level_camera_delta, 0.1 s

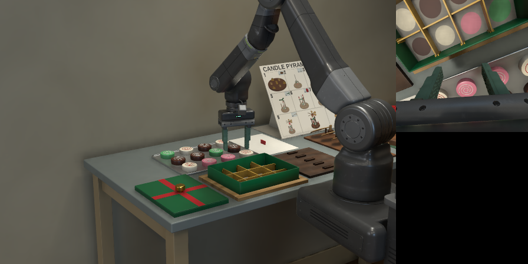R 121 601 1837, 1 100 0, -97 0 -24, 62. Base. Camera 685, 0 29 96, 100 1 0

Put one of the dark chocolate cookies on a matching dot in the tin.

R501501555501516501500 B500500500
